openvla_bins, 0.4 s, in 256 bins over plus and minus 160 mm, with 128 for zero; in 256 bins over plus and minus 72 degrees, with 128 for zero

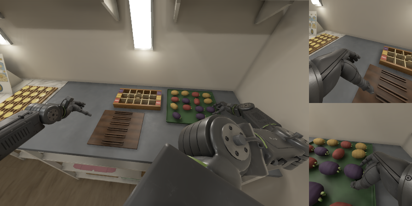R 399 46 787, -59 44 68, 27 -68 68, 34, tips 13 7 105, 13 72 105, 5 36 63, -9 34 55, -18 33 50. L -349 33 593, 49 31 82, 66 49 -58, 81, tips 13 10 103, 18 -89 104, 3 -90 105, -11 -90 102, -24 -88 86. Base. Head -54 45. Camera 1476, 0 -71 -71

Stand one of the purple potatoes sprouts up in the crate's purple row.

128 128 128 128 128 128 91 128 132 128 128 125 128 128 128 128 128 128 128 128 128 128 128 128 128 128 128 128 255 128 128 128 128 128 128 128 128 128 128 128 128 128 128 128 128 128 128 128 128
